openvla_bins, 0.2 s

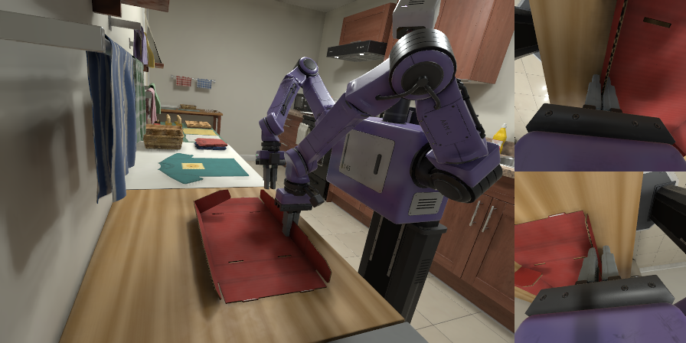R 44 50 941, -3 100 5, 94 1 33, 13. L 91 169 765, -11 95 30, -94 -1 -33, 6. Base. Camera 393, 11 -95 -30

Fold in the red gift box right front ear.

130 143 134 128 128 128 34 128 128 128 128 128 128 0 128 128 128
